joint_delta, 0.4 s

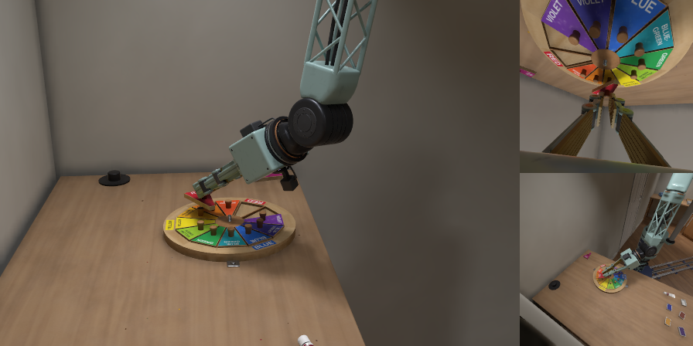R joints -43 45 125 51 -49 -11, 761 407 96, 82 -3 -56, 3 100 -2, 13. Torso joints 143. Base. Camera -56 1311 577, 56 -75 -35, -80 -60 0

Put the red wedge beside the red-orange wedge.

R460519433778465409487
